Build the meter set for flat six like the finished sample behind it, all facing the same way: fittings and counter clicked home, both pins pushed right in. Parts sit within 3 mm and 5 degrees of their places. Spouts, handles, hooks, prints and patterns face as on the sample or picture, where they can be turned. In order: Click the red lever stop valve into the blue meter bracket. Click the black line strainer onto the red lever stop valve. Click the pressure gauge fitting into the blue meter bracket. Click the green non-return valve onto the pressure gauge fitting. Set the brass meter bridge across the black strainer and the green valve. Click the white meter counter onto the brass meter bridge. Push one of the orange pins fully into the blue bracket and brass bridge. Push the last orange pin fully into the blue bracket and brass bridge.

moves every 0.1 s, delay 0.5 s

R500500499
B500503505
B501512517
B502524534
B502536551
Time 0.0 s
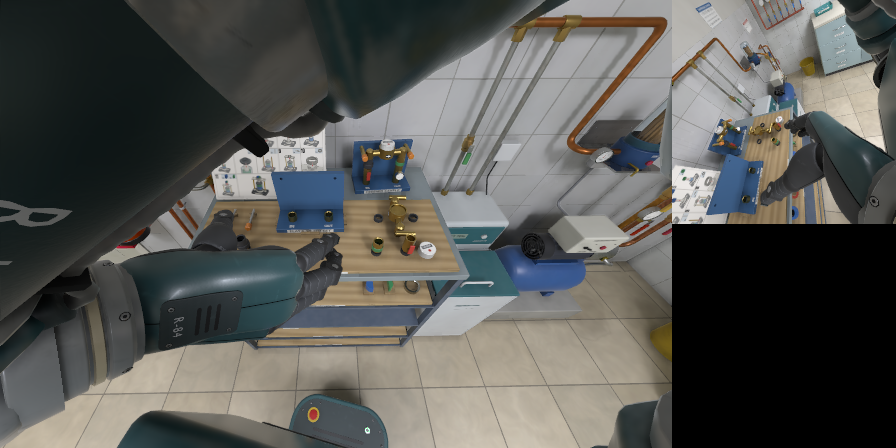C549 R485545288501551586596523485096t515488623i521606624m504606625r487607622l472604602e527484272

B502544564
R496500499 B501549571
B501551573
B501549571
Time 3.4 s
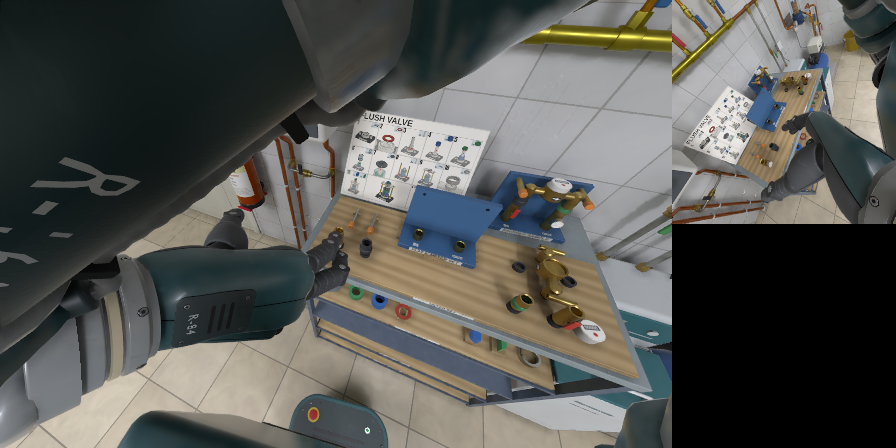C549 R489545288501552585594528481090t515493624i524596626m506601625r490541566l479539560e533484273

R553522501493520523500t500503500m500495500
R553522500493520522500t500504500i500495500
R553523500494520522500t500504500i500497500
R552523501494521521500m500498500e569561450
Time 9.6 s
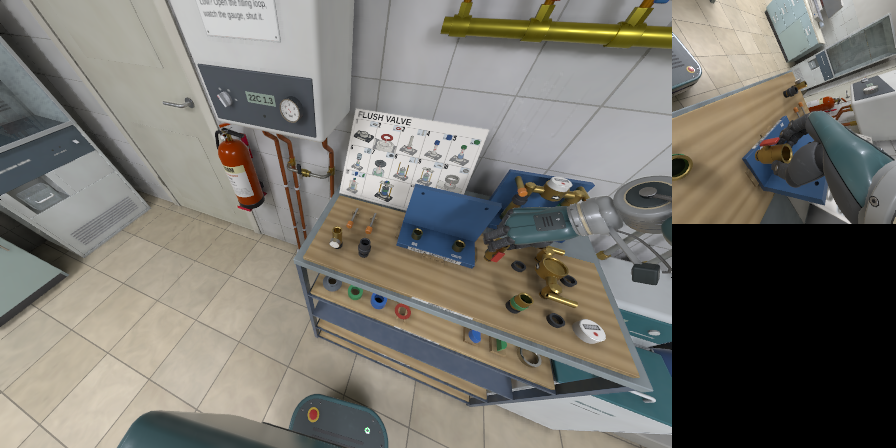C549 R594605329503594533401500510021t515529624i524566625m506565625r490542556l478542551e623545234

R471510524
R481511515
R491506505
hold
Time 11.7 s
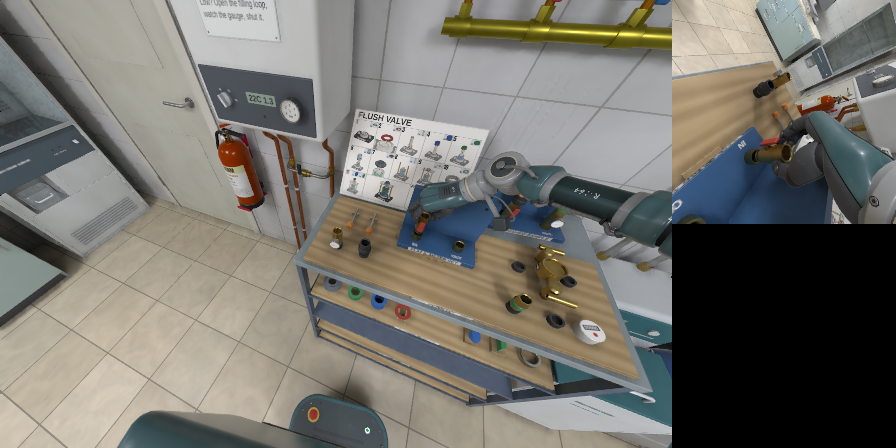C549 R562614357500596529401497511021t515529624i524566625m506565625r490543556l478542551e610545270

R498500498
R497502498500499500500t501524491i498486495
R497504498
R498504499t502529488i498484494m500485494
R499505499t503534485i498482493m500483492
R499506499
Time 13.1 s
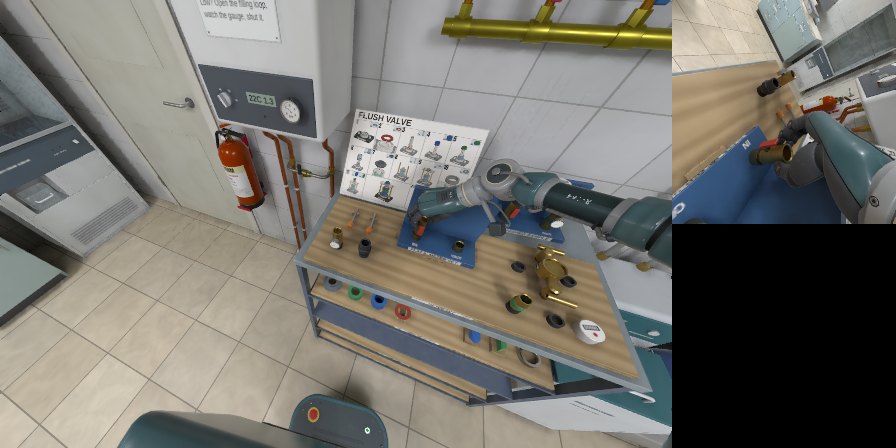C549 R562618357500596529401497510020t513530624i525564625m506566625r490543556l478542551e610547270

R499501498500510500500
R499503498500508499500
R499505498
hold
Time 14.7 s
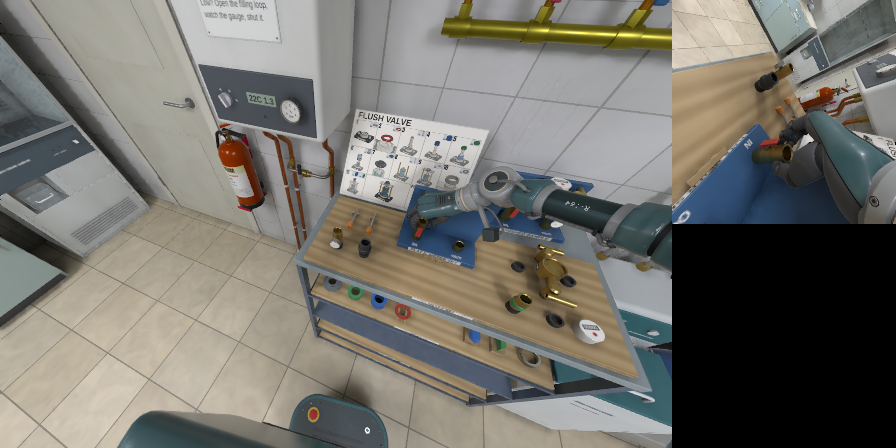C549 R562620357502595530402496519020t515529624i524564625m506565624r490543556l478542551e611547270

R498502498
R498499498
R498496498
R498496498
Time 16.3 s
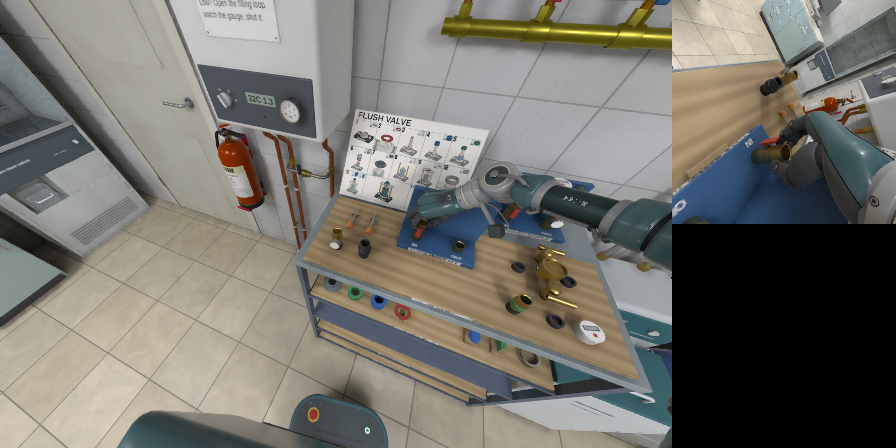C549 R562620357500596529400497508020t518529624i524565625m506564624r490543556l478542551e610548270

R499498498500493500500
R499498498500494500500t501535484
hold
hold
R498498499500497500500t499535484
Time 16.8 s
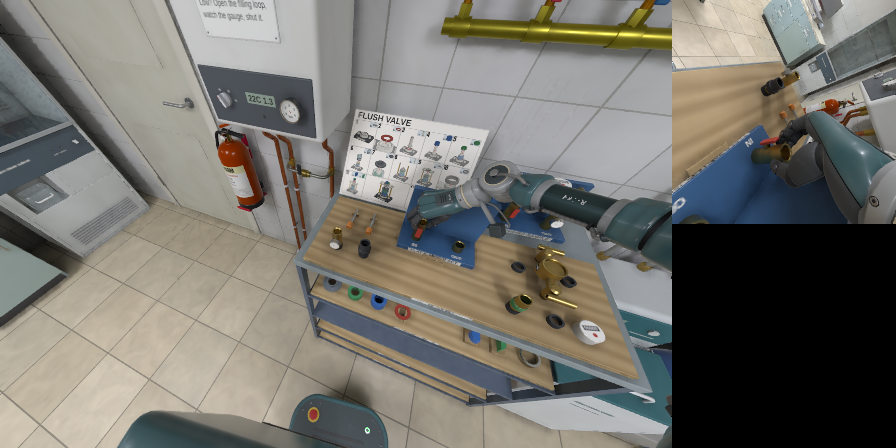C549 R562620357499596529400497505020t519529624i524565625m506564625r490543556l478542551e610548271

R498498499500495500500
R498498499500496501500
hold
hold
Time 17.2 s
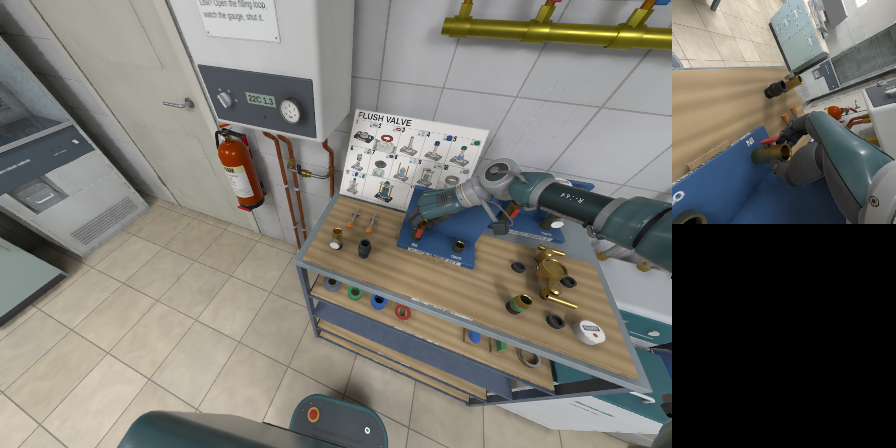C549 R562620357497596529400498499020t519529624i524565625m506564625r490543556l478542551e609549272

Rt499527490i498486496m499488495
Rt499510498i499495499m500496499
R498497499t500499500i500501500m500501500
R498495499t500499500i500501500
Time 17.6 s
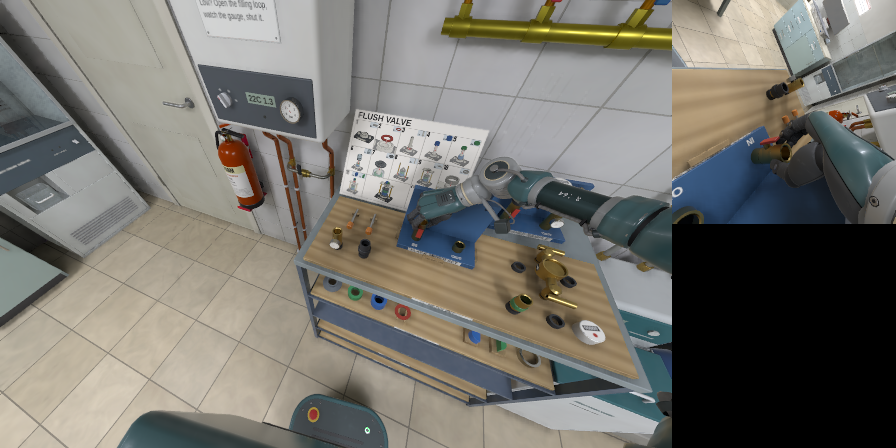C549 R562620357496596529400497495020t518529624i524565625m506564625r490543556l478542551e608549273

R498486499t500499499i500502499m500502499
R494477497t500501500i500500499m500500499
R480476491501499499500t500499499i500503500m500503500
R464482485503499499500t499496500i500505501m500505501r500498502l500499502
R453491481503499499500t498493500i500507501m500507501r500499504l500499503
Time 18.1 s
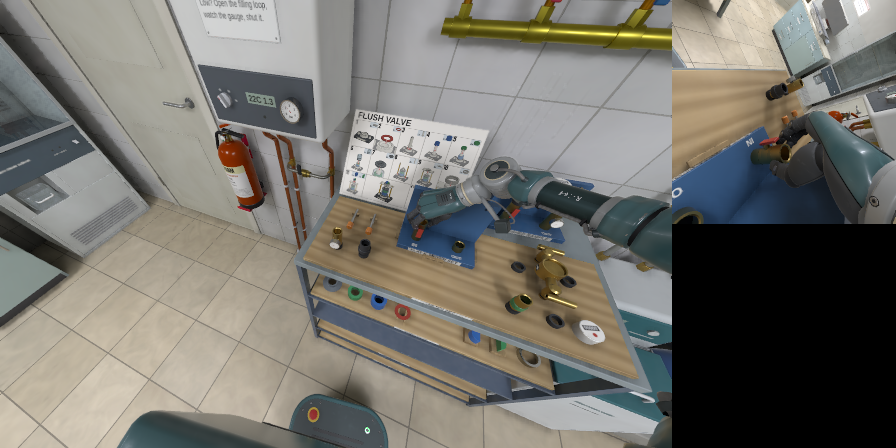C549 R562619357495596529400497495024t518527624i524567625m506565625r490543556l478542551e609549273

R449497480504500500500t497496500i500503500m500504500r500498507l501498506
R448501480504499500500t498496501i500503500m500505500l500499504e493486506
R449503480504499500500r500500504e489486511
R451505481503499499500t499497500i500503500m500503500r500500502l500500502
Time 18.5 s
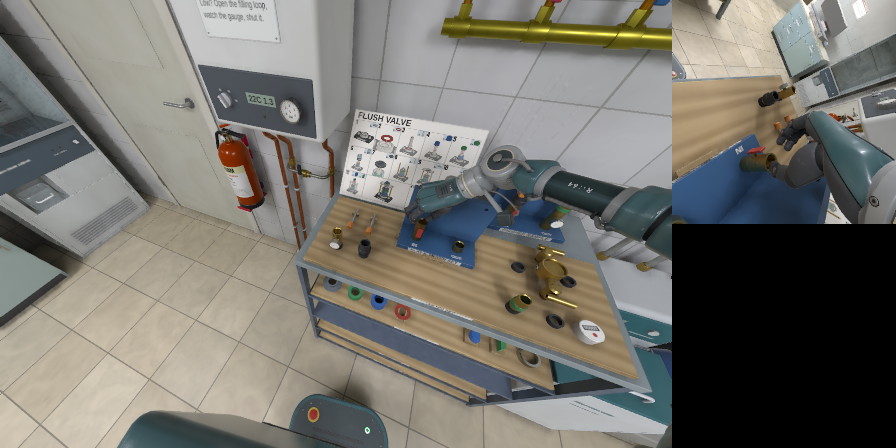C549 R557612355496595530400497494027t518526624i524568625m506567625r490543556l478542551e609546272

R455507483503499499500t499498500m500502500r500500502
R466510488r500500502
R478510492502500500500r500500502l501500502
R490507496501500501500
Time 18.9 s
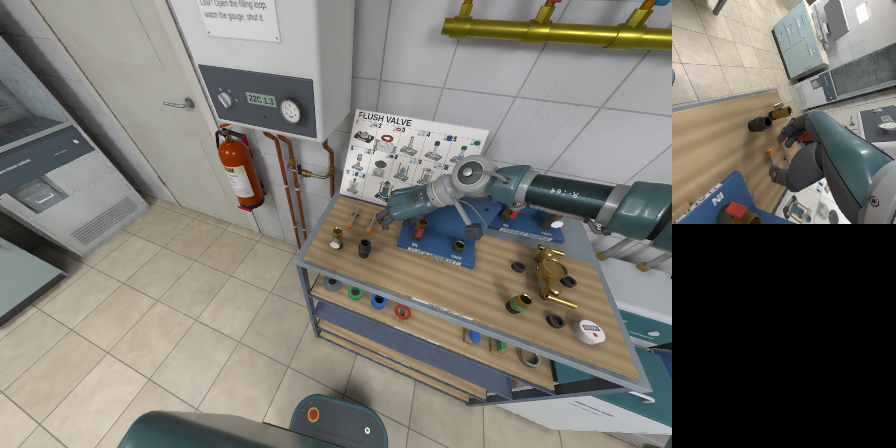C549 R537610348496594535400499493039t516520624i524574625m506574625r490541562l478540556e608540272

Rr500499501
hold
hold
R500510501
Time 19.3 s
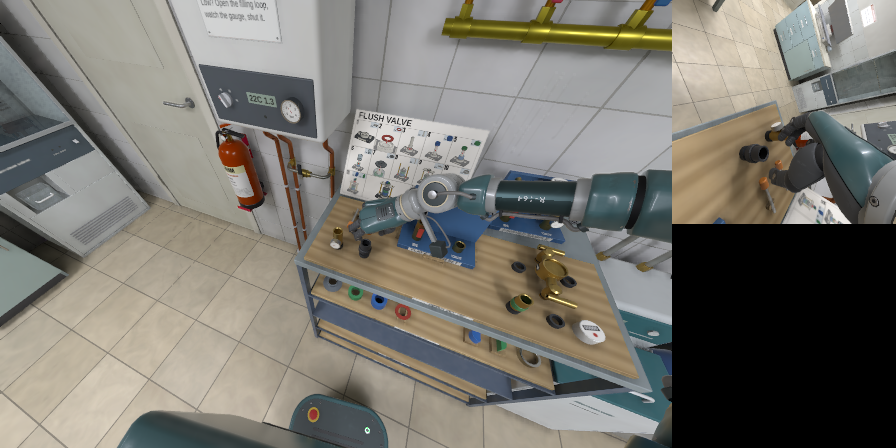C549 R522614342498593538400501492044t515517624i524576625m506576625r490541565l478540558e602534279

R501520502t500502500i500498500m500498500
R501526503500500499500t500505500
R499523503t500502500
R498519503t500507500i500494500m500494500
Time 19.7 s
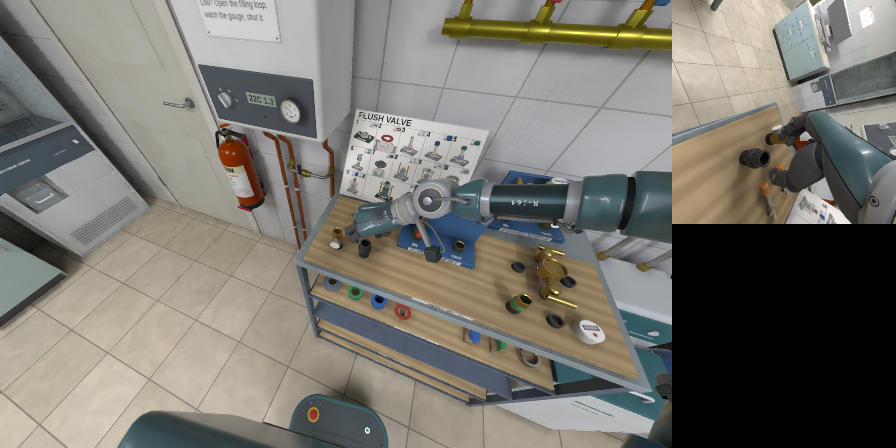C549 R520615342497592538400500492044t515517624i524576625m506576625r490540566l479540559e600534280

R499514501t500511500i500489500m500488500
R499507500t500511500i500488500m500488500
Rt501511497i499495499m500495498r500500499
Rt502523492i498492497m500491495r500500497l500500498
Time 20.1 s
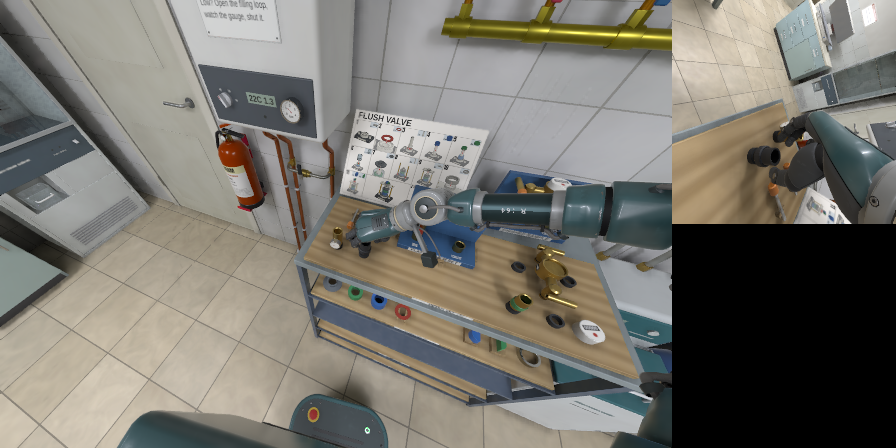C549 R521623343497592538400500492040t515520624i524575625m506575625r490540566l479540559e600538282

Rt504534485i497487495m499486493
R499498499t503527489i498488496m499487494r500500497l501500497
R499487499t502524492i498487496m500486495r500500497
R502474501l501501498
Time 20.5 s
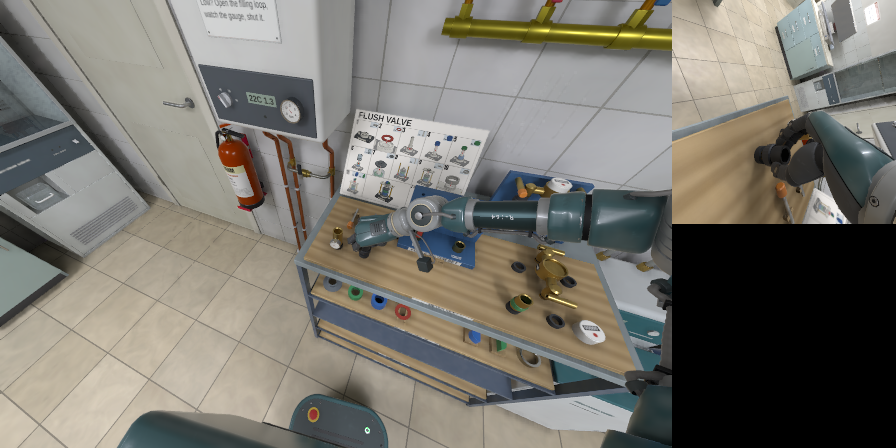C549 R521628344497592538400500492024t515526625i524565626m506566626r490540566l479540559e599542283

R514465505t502525491i498486496m500485494r500500497l501501498
R529463508
R541466511499501500500t502528489m499485494r500501497l500500498
R546471513t502530488i498485495m500484493l500500498
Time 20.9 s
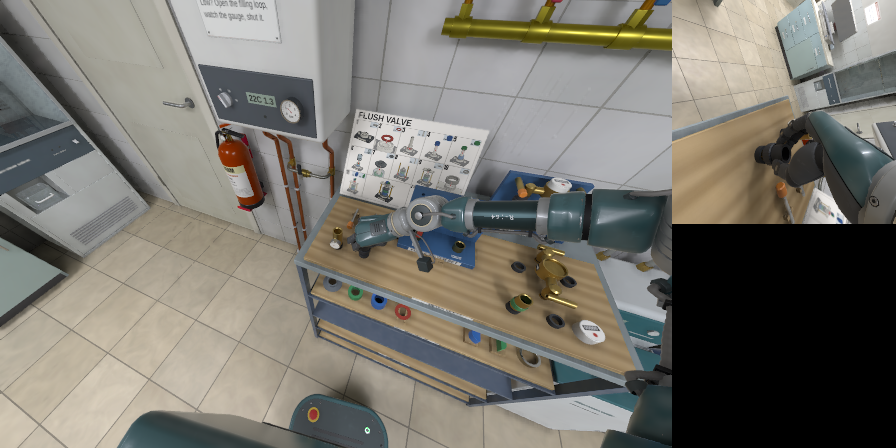C549 R521628344497592538400500492021t516530623i523566625m505567625r490540563l479540557e599541283

R548475515t502530487r500501497l500500498
R548477515499500499500t502529488l500501498
R547480514r500501498
R544484513499500499500
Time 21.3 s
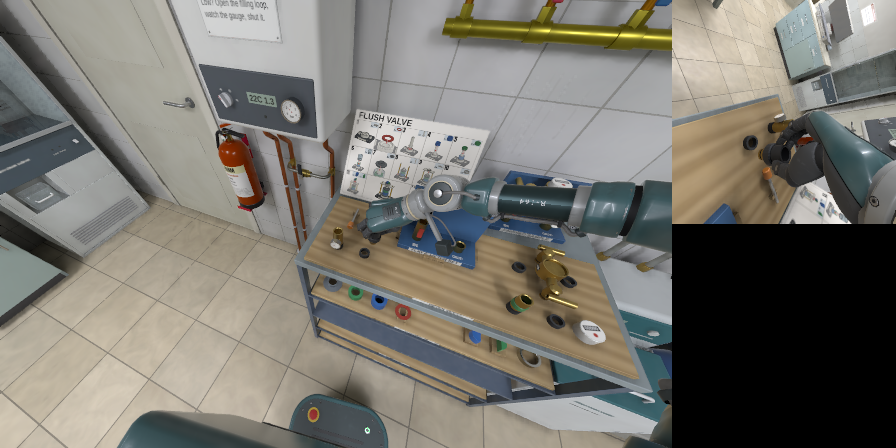C549 R529614346497592539400500492021t516530624i523565625m506566625r490540560l479541554e604538278

R533493509t502528489i498486495r500501499
R521501506
R508504502
Rt502527489m499485494r499501500
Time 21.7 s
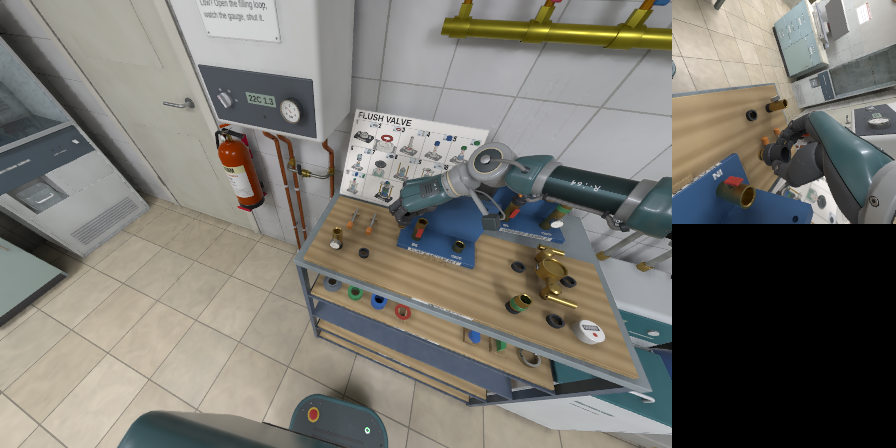C549 R549604352497593537400500493021t515530624i523565625m506567625r490541557l478541552e610539270

hold
hold
R499499499
hold
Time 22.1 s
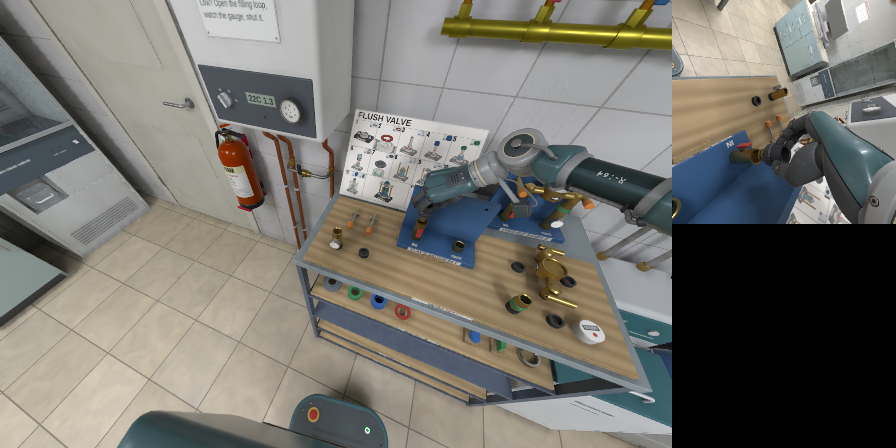C549 R561602356497593537400500492021t515530624i524565625m506567625r490542556l478542551e611541268

R499500499
R499501499499500500500
R499502499
R500502499
R500503499
R500504498
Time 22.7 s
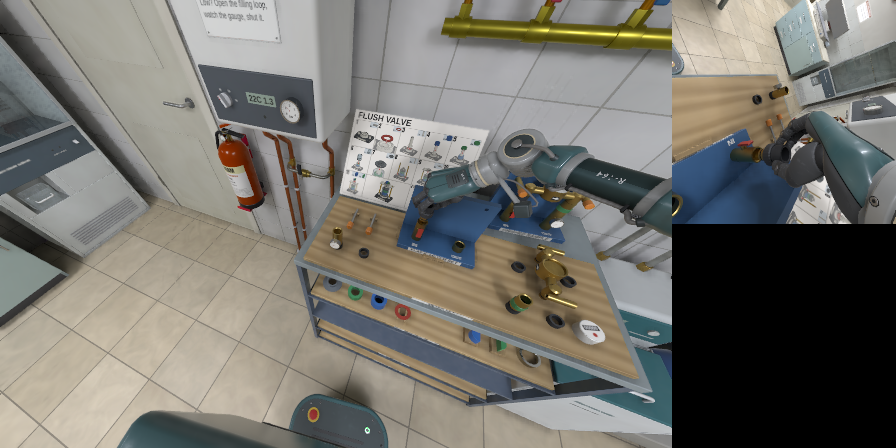C549 R562602356498593537400500493021t515530624i524565625m506566625r489543556l478542551e611541268

R499505499
R498505499
R498505499500500500500t502533486i498484494m500482492
R498505499t502534485i498483494
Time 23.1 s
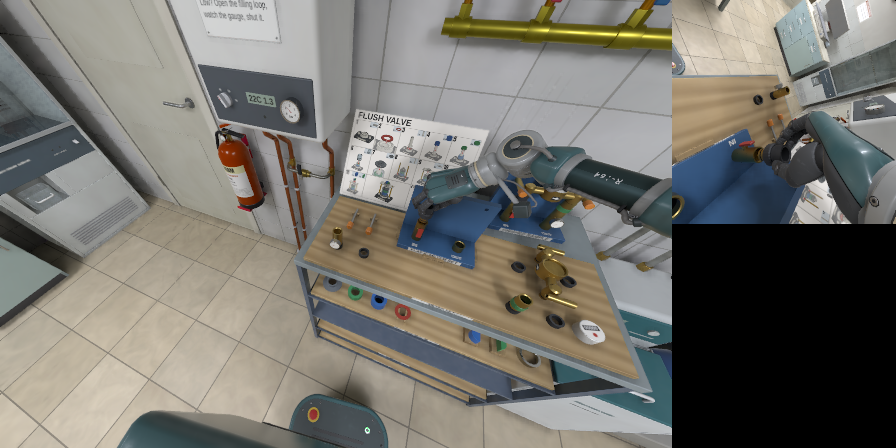C549 R562603356497593536400500492021t515530624i524565625m506566625r489543556l478542551e611542268

R499505499m499481492
R499505499
R499505499500501500500m499481491
R500505499t505534485
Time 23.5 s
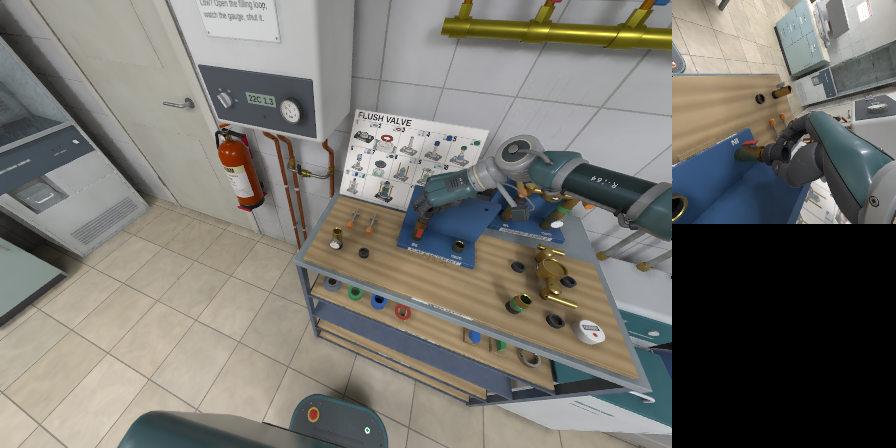C549 R562606356497593536400500493021t515530624i524565625m506566625r489543556l478542551e611543268

R500505498500502500500
R500508498
R501510499
R501512499499501499500
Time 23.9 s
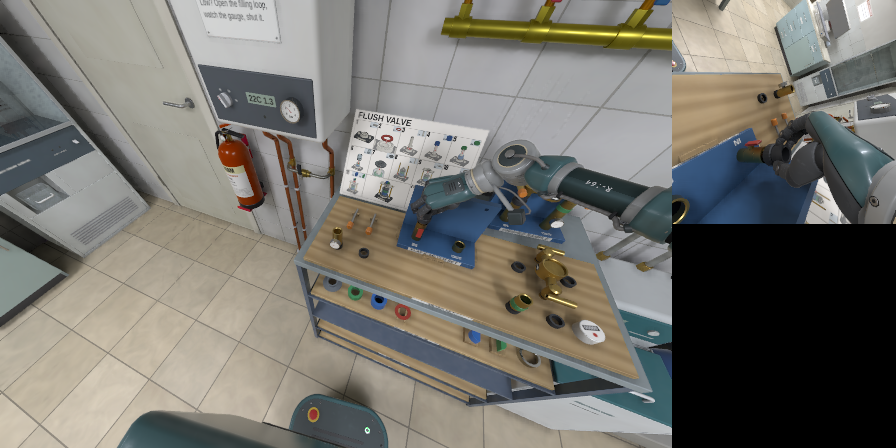C549 R562608356497593536400500493020t513530624i524564625m505567625r489543556l478542551e611544268

R501514499499502499500
R501516498t506536483m500482492
R502518498499501498500
R502520498499501498500
